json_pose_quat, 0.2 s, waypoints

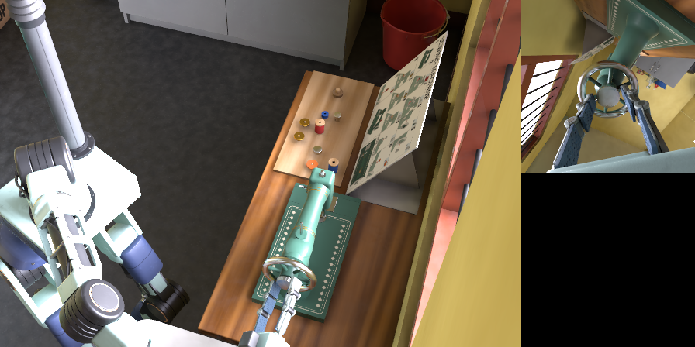R 534 176 175, -37 93 0, -66 -27 -70, 51. Base. Camera 982 -387 1547, -40 45 -80, 76 65 -2
{"arm": {"position": [0.534, 0.176, 0.175], "rotation": [0.589, -0.692, 0.145, 0.392], "gripper": 0.051}, "base": [0.000, 0.000, 0.000]}

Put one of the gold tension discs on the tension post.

{"arm": {"position": [0.537, 0.160, 0.175], "rotation": [0.606, -0.703, 0.106, 0.356], "gripper": 0.039}}
